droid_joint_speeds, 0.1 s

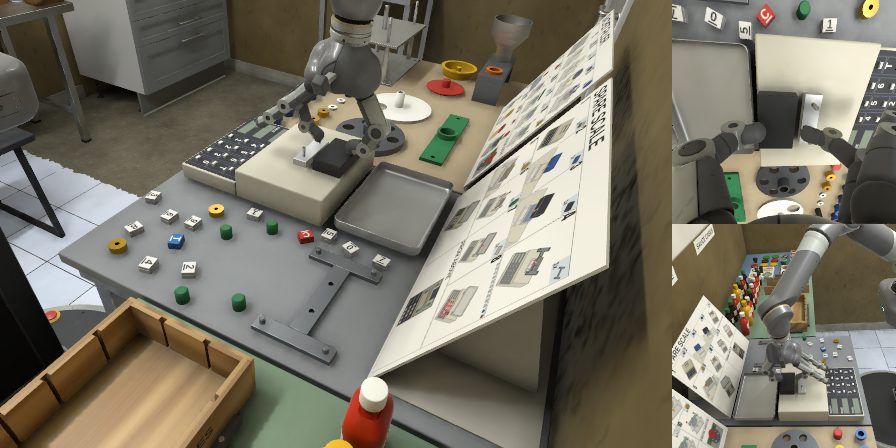R joints -19 49 34 81 -46 73 -146, 528 419 95, -7 -1 -100, -100 -6 7, 42, tips 0 -35 158, 30 124 158, 0 31 160, -30 124 157. Torso joints 768. Camera 847 -178 470, -35 69 -63, 86 50 7

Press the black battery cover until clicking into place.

[0.01, -0.06, 0.02, 0.19, 0.03, -0.13, 0.14, 0.73, 0.000, 0.000, 0.000, 0.000, 0.000, 0.000, 0.000, 0.000, 0.000, 0.000, 0.000, 0.000, 0.000]
